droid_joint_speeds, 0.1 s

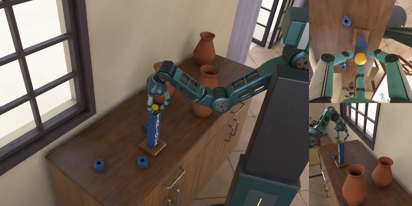R joints -103 42 84 -33 -99 -137, 17 527 261, 0 0 -100, -68 -74 0, 42, tips 0 -29 152, 25 15 152, -25 14 152. Torso joints 841. Base. Camera -996 283 1094, 77 19 -61, 27 -96 5

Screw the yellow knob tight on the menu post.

[0.02, -0.07, 0.15, 0.13, 0.05, -0.24, 0.71, 0.000, 0.000, 0.000, 0.000, 0.000, 0.000, 0.000, 0.000, 0.000, 0.000, 0.000, 0.000, 0.00]
